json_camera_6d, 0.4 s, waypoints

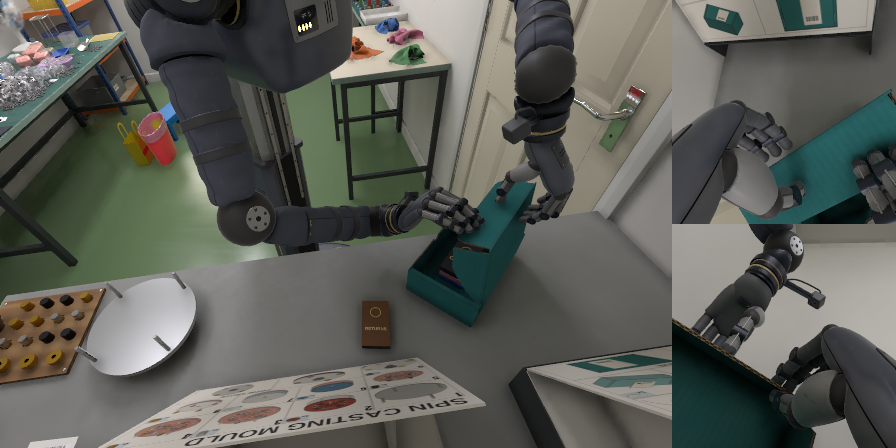R 243 -1 574, 76 44 -48, -6 -68 -73, 0, tips 15 39 123, 21 54 125, 4 54 125, -13 57 121, -28 61 109. L 319 -30 578, -18 51 84, -74 -63 23, 36, tips 15 -22 124, 21 -72 125, 4 -73 125, -12 -73 121, -27 -75 109. Base. Camera 634, -9 -69 -71
{"right": {"position": [0.243, -0.001, 0.574], "rotation": [0.648, -0.583, 0.490, -0.065, -0.683, -0.728], "gripper": 0.000, "thumb": [0.015, 0.039, 0.123], "index": [0.021, 0.054, 0.125], "middle": [0.004, 0.054, 0.125], "ring": [-0.013, 0.057, 0.121], "little": [-0.028, 0.061, 0.109]}, "left": {"position": [0.319, -0.030, 0.578], "rotation": [-0.648, 0.585, -0.487, -0.741, -0.632, 0.226], "gripper": 0.036, "thumb": [0.015, -0.022, 0.124], "index": [0.021, -0.072, 0.125], "middle": [0.004, -0.073, 0.125], "ring": [-0.012, -0.073, 0.121], "little": [-0.027, -0.075, 0.109]}, "base": [0.000, 0.000, 0.000]}

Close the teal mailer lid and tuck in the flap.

{"right": {"position": [0.244, 0.001, 0.575], "rotation": [0.649, -0.583, 0.489, -0.059, -0.679, -0.731], "gripper": 0.000, "thumb": [0.016, 0.047, 0.121], "index": [0.020, 0.047, 0.122], "middle": [0.005, 0.049, 0.123], "ring": [-0.013, 0.057, 0.121], "little": [-0.028, 0.059, 0.109]}, "left": {"position": [0.320, -0.026, 0.581], "rotation": [-0.648, 0.585, -0.488, -0.741, -0.632, 0.227], "gripper": 0.037, "thumb": [0.015, -0.021, 0.125], "index": [0.021, -0.072, 0.125], "middle": [0.004, -0.072, 0.125], "ring": [-0.012, -0.073, 0.121], "little": [-0.027, -0.076, 0.109]}, "base": [0.000, 0.000, 0.000]}
